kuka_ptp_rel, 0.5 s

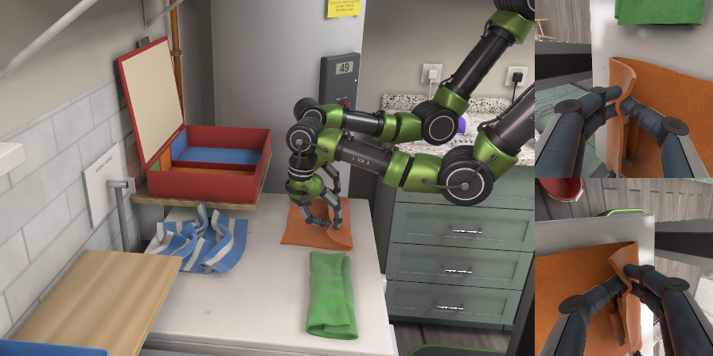R joints -15 24 78 -1 -97 -166, 524 -87 46, -58 0 -81, -81 0 58, 0, tips 0 -5 145, 12 8 147, -12 8 148. L joints -15 24 78 -1 -97 -166, 525 83 47, -58 0 -82, 82 -1 -58, 0, tips 0 3 144, 12 -11 147, -12 -10 147. Torso joints 670. Base. Camera 557 1081 628, 11 -90 -42, -99 -13 1

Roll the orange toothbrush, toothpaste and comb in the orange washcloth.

R: PTP_REL {A1 0.60, A2 4.32, A3 -9.11, A4 1.17, A5 -0.50, A6 -0.35}
R: SET_thumb({thumb_x 0.0, thumb_y -5.0, thumb_z 1.6})
R: SET_index({index_x 0.0, index_y 3.3, index_z 2.0})
R: SET_middle({middle_x 0.0, middle_y 3.1, middle_z 0.9})
L: PTP_REL {A1 0.74, A2 4.51, A3 -9.68, A4 1.55, A5 -0.68, A6 -0.12}
L: SET_thumb({thumb_x 0.0, thumb_y 5.2, thumb_z 2.8})
L: SET_index({index_x 0.0, index_y -2.1, index_z 1.7})
L: SET_middle({middle_x 0.0, middle_y -3.1, middle_z 2.1})
